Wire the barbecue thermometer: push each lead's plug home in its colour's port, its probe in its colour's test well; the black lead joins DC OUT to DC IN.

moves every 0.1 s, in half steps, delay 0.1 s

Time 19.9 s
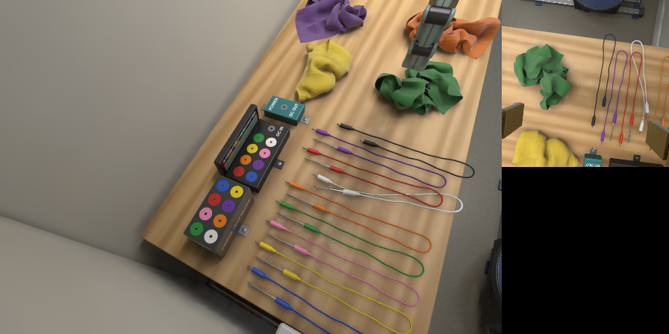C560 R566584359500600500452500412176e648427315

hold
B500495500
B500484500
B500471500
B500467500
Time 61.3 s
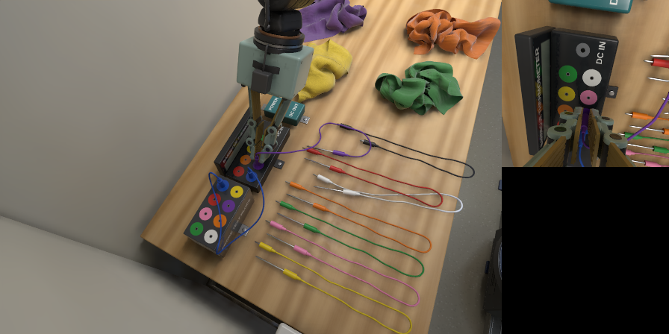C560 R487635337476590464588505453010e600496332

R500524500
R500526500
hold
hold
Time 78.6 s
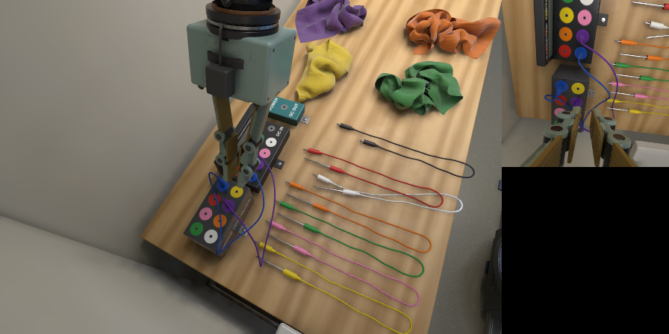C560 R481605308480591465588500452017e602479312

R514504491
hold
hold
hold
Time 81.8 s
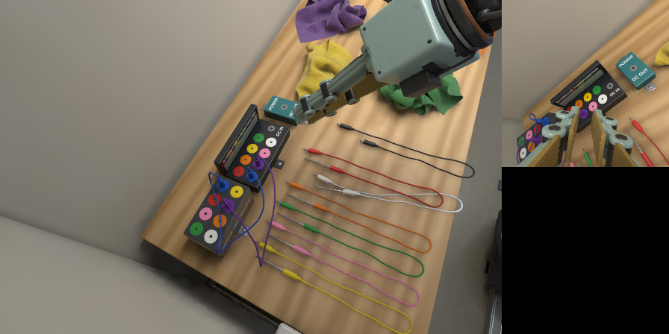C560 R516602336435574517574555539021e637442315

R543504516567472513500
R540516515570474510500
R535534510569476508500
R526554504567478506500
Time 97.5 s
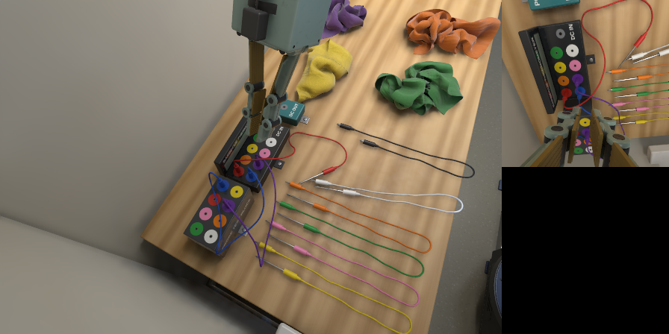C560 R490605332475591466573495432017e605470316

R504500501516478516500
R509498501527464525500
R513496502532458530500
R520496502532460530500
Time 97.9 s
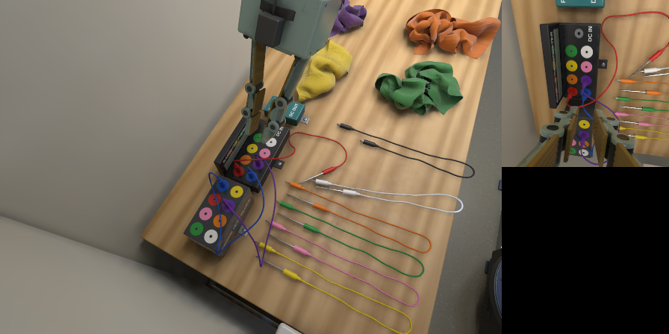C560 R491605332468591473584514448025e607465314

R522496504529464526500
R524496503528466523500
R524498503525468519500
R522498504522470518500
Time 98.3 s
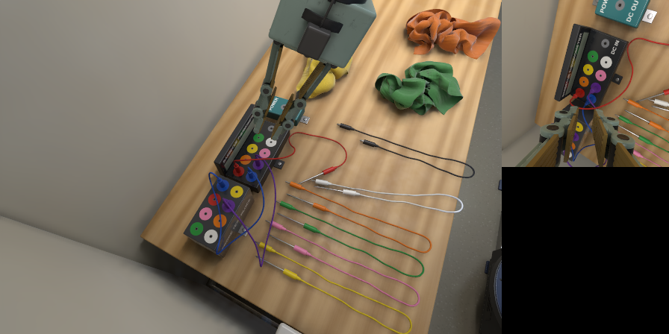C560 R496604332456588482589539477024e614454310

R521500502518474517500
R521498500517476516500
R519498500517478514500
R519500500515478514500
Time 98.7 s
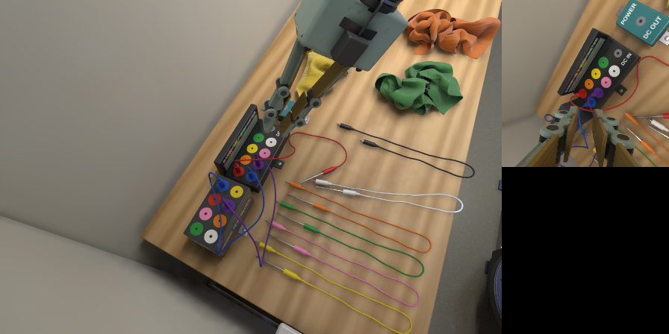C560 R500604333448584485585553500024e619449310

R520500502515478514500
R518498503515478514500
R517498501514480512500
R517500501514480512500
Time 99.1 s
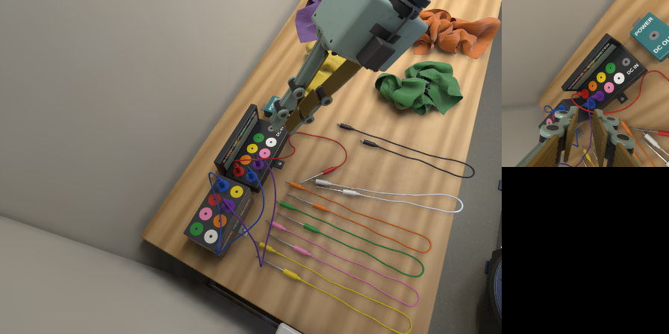C560 R504603333441580486577560519025e622446311

R519500500515478514500
R519498500517476516500
R521500500517476516500
R523498499518474517500
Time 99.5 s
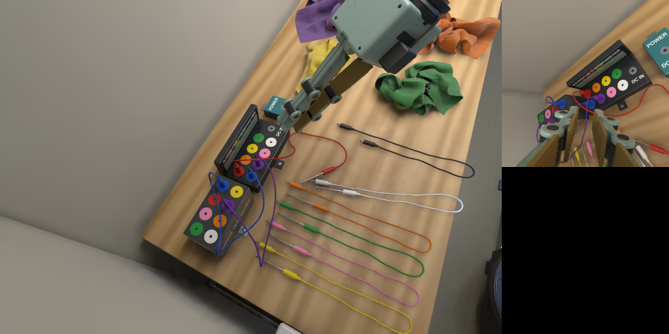C560 R508603333435575485566564538024e624445312

R523498501519472519500
R525498500521470521500
R527498500524468522500
R531498499524464524500
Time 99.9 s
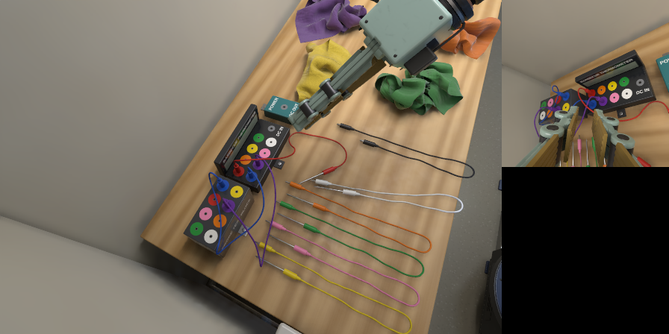C560 R513603333428568483547565560024e627445316

R535498499527460527500
R540500502530456528500
R542500500533452532500
R546502498534448535500
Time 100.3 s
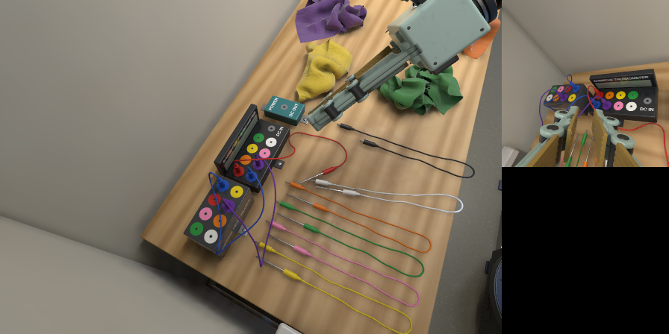C560 R521602333422558475514555583024e629447324

R544512499537444537500
R541530498537442537500
R532550496537442539500
R524566497537442539500
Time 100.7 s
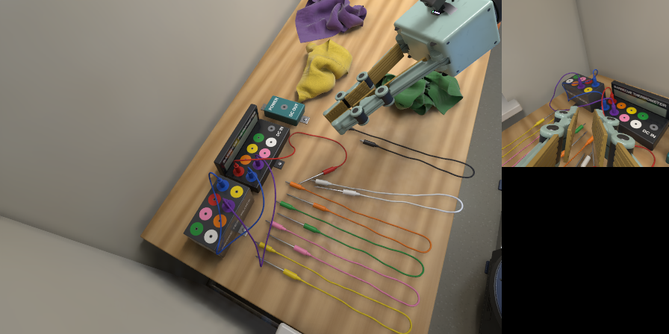C560 R530606333422547459468527591024e631455337

R516590497529454531500
R508608498519468519500
R504616499509484510500
R502612499
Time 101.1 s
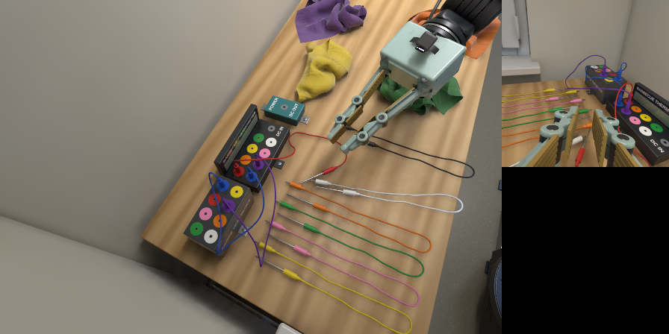C560 R533625333428541444439501579025e624476352

R502580499
R500546500
R501516502502502499500
hold
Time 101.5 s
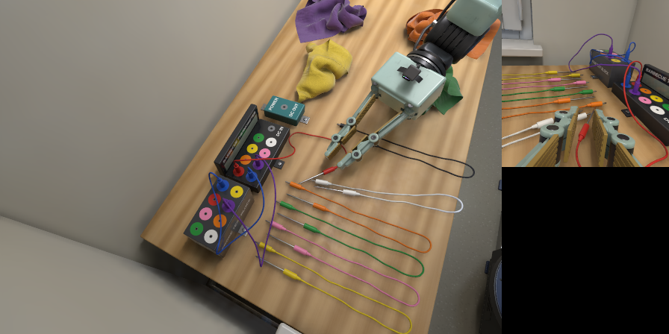C560 R533640333428540444439500579024e619493357

R500502500
hold
R499502498
R494506494
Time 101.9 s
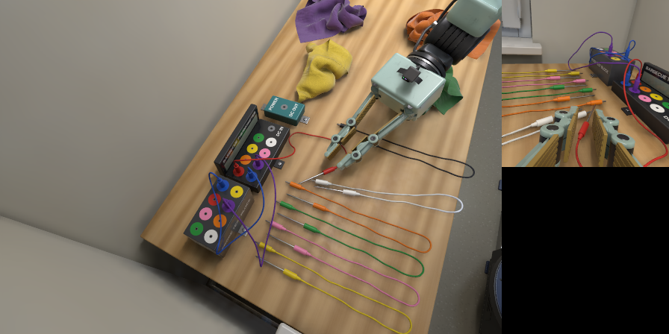C560 R533640333428540444439500579024e619493357

R486512490501502497500
R484520488
R488522489
R492522494
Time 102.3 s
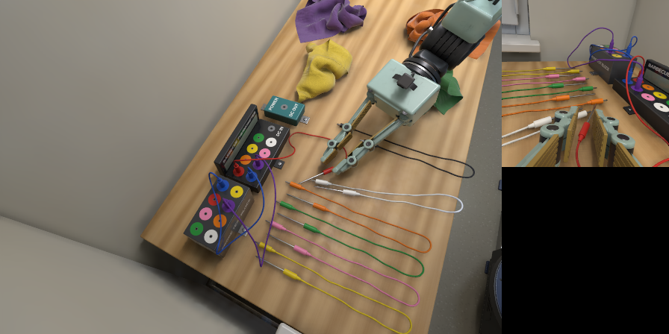C560 R530643331428542445439500580024e617494356

R497516497
R500508500
hold
hold
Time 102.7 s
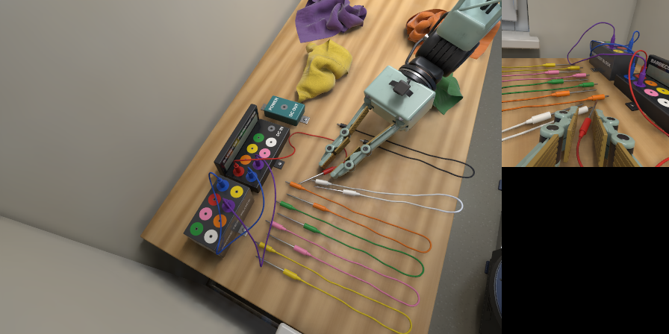C560 R530646330427541445440500580025e615497356

R500500500500500500476
hold
hold
hold
hold
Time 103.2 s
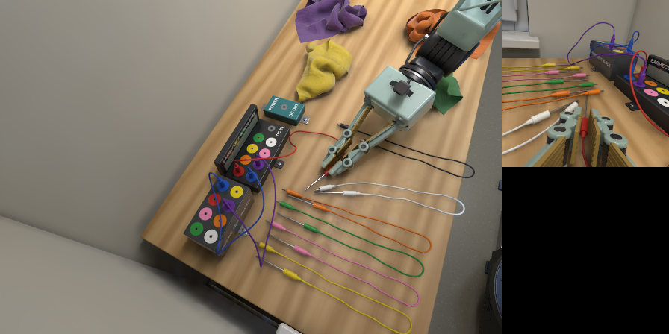C560 R530646330427541445440500580011e615497356

hold
hold
hold
hold
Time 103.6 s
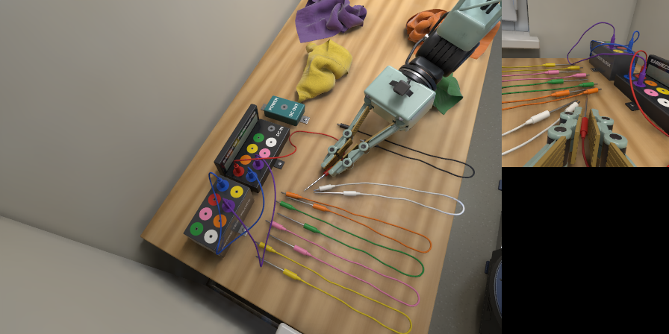C560 R530646330427541445440500580010e615497356

R509498508
R522492516
R546478534
R560462544497504497500
R549432537487518485500
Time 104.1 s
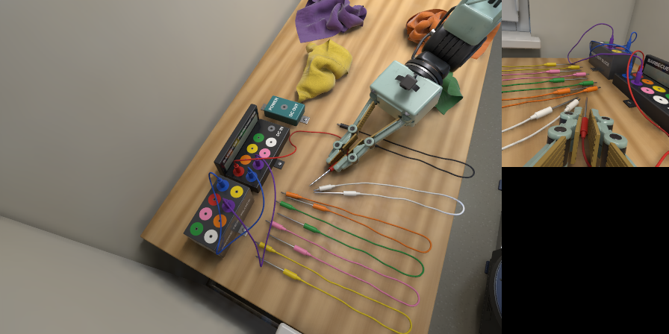C560 R534644333427542446440500580010e619495359

R526410517476532472500
R509402501470542463500
R501404497466548458500
R494410494467548460500
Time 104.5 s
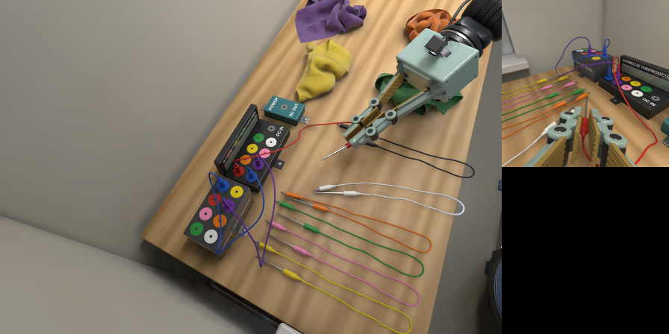C560 R542628339423546456461521590010e629474355

R489416493469546461500
R478424490473542467500
R466432485473538469500
R453438483476534472500
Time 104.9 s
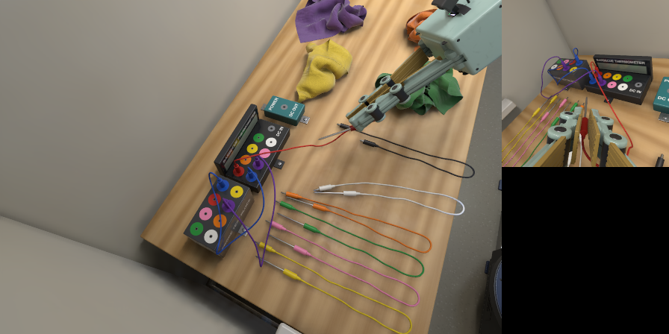C560 R540610337425559469501548588010e635450336

R445442479480532475500
R443450480483530478500
R445454479484528482500
R445462479484524484500
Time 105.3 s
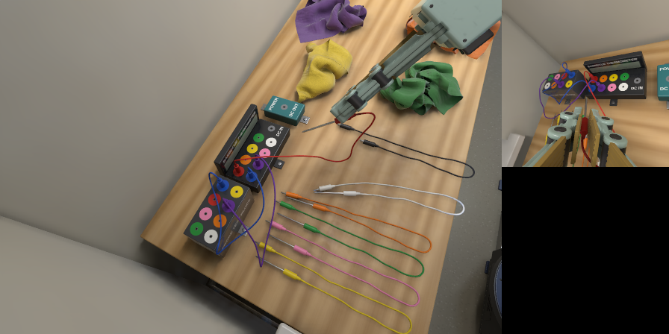C560 R529598333431568476531558575010e636438320

R448466481484522484500
R450474482486522483500
R455478483487522485500
R455484483488522487500
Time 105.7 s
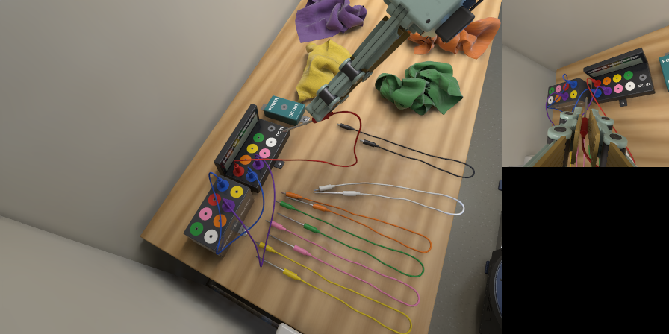C560 R518591329437575479551560562010e635435311

R455486485488520487500
R455492485488520487500
R455494485488520487500
R455496483488520487500
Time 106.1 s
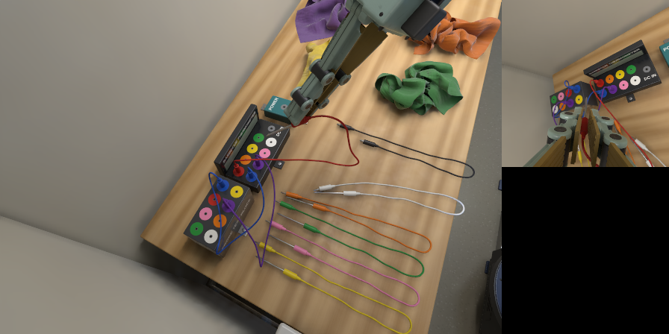C560 R509588326443580481566558548010e631436305

R455496485487520485500
R453498483485522486500
R450500482485522486500
R446500481485524486500
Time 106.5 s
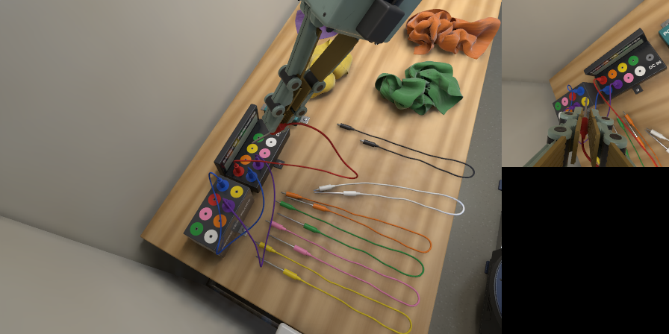C560 R499587322450584481578554532010e624440302

R443498480484526484500
R439500479482528483500
R437500478481528481500
R430500476479530479500
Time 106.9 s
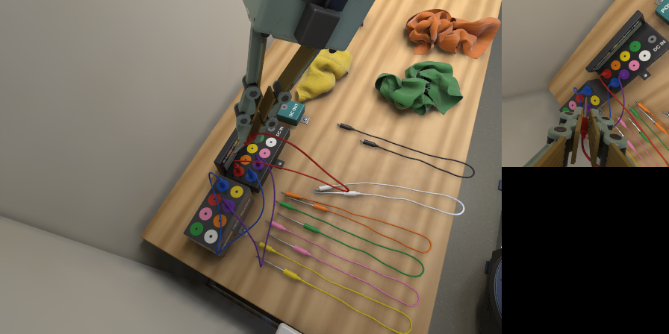C560 R487587318458588479589545510010e615448300

R427500475476534478500
R428502477476538476500
R432504477473540475500
R447514483471540474500
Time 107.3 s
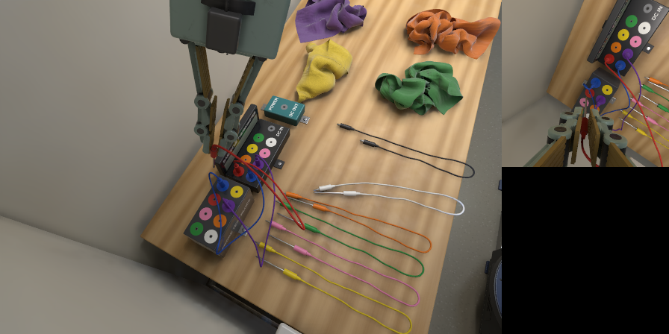C560 R472587313470592474595526482010e601465300

R465528490468542472500
R481560493476530482500
R491590499487514493500
R498588501494504502500
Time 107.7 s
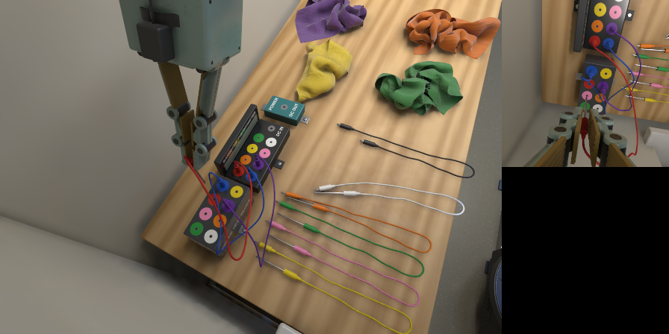C560 R464593311481592465589501454010e590488303

R501558502
R503522501501500502500
hold
hold
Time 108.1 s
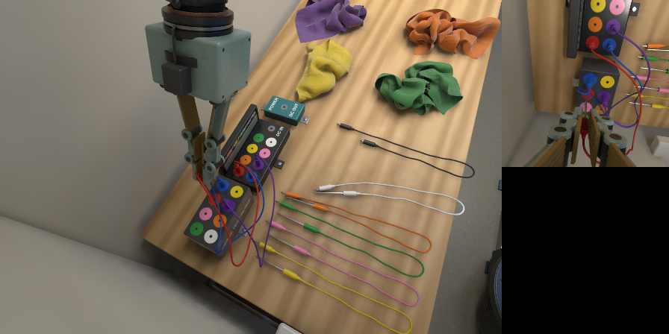C560 R464606311479590462588500453010e588494306

hold
hold
R499506498499500498500
R501510497
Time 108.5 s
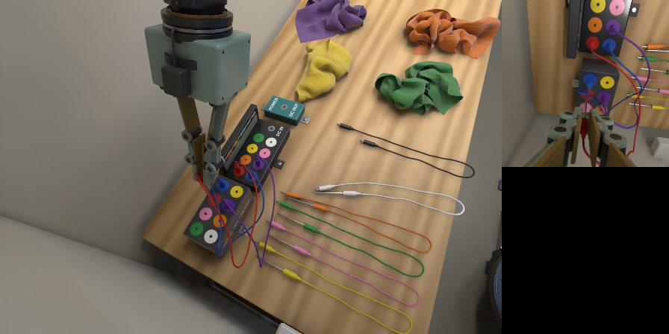C560 R464607311480591463588500453010e588494305

R510510499499500498500
R521502500
R526496502
R525498500
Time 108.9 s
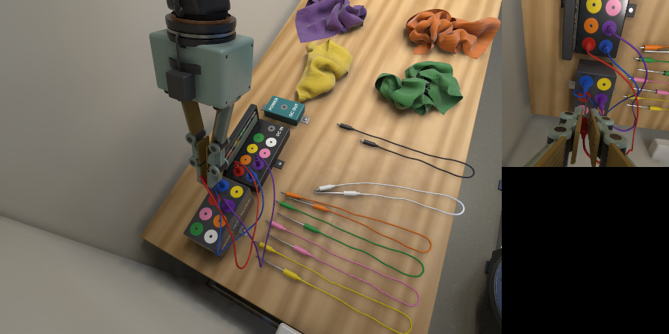C560 R466608310481591463588499453010e588493305

hold
R500498500
R485496498
R474492498
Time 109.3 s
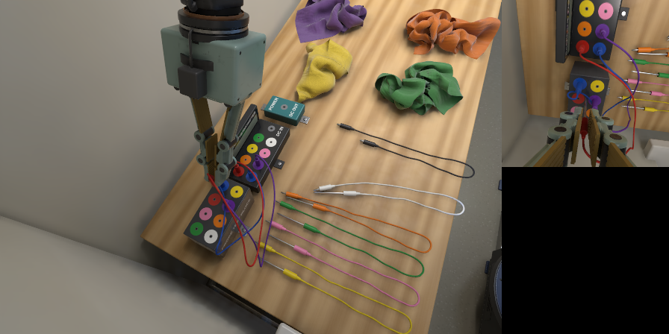C560 R469608311480591463588500452010e590489305

R475492500
R481498500
R492502500
R496500501
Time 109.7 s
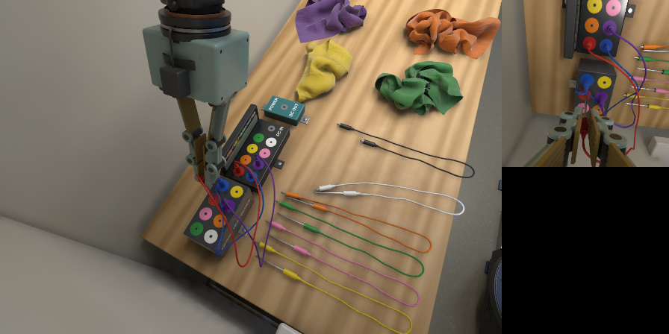C560 R465607310482591463588499453010e587495305

hold
hold
hold
R500504500
R499508498502500499500
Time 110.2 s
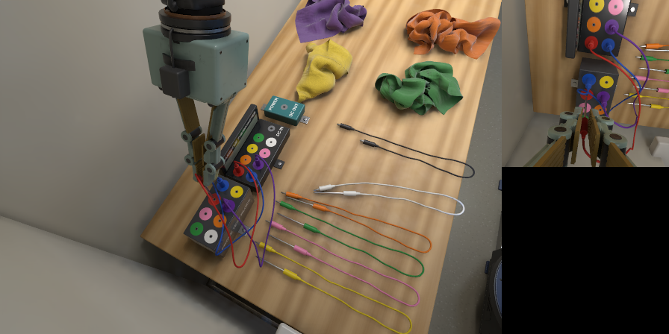C560 R464607310481591463588499453010e587495305

R499512498
R500512500
R501512502
R500512500
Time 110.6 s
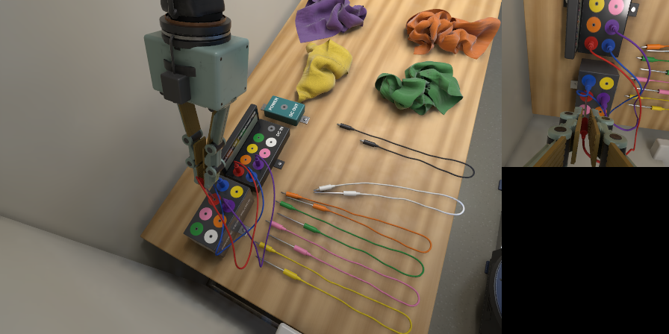C560 R464609310481591464588499453010e587496305

hold
R500502500
hold
hold
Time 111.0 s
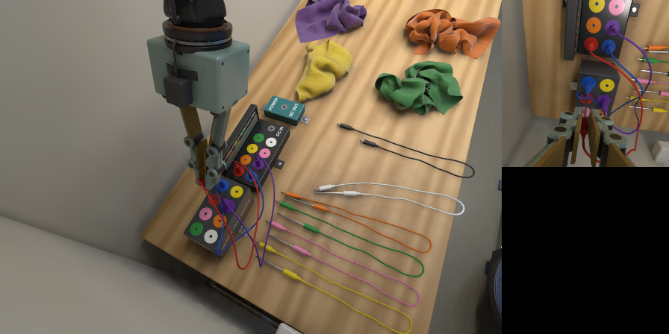C560 R464610310481591464588499453010e586496305

R500516500
R500530500500500500510
R500528500500500500507
hold
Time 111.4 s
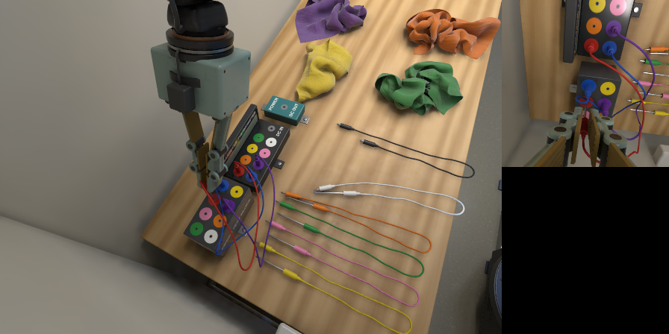C560 R464614310481591464588499453013e586498305

hold
R500496500
R500484500
R500468500
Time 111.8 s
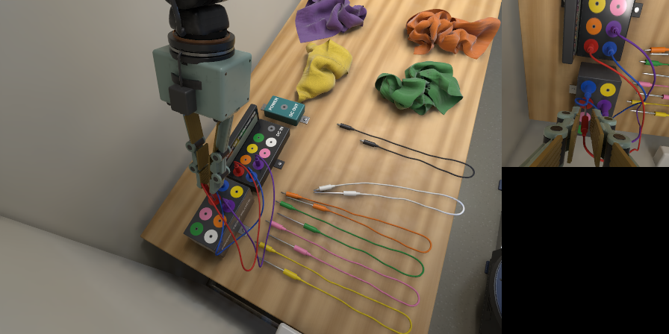C560 R464614310481591464588499453018e586498305

R500472500
hold
hold
R500500500498500501483
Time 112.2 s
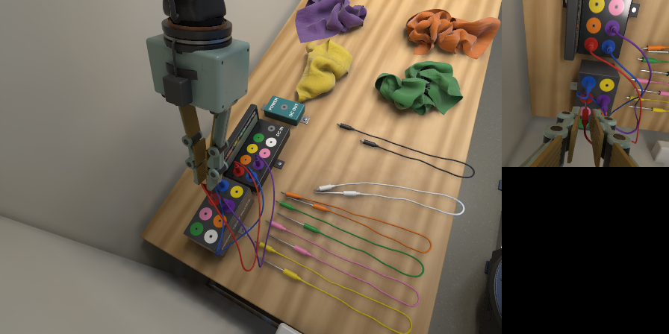C560 R464610310481591464588499453018e586496305

hold
R500500500500500500500
R500500500
hold
